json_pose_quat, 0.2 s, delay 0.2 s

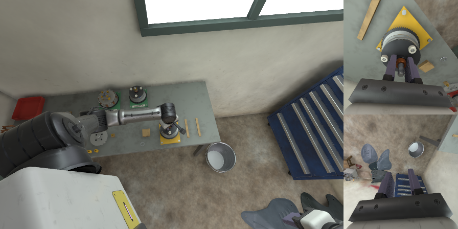R 400 -230 429, 0 0 -100, 16 99 1, 35. L 357 304 99, 0 0 -100, -100 -1 0, 23. Base. Head 54 65. Camera 195 49 899, 24 34 -91, 81 -58 0
{"right": {"position": [0.400, -0.230, 0.429], "rotation": [0.002, 0.083, 0.997, 0.002], "gripper": 0.035}, "left": {"position": [0.357, 0.304, 0.099], "rotation": [0.000, -0.712, 0.702, -0.001], "gripper": 0.023}, "base": [0.000, 0.000, 0.000], "head": [0.950, 1.136]}

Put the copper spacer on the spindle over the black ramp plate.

{"left": {"gripper": 0.038}}
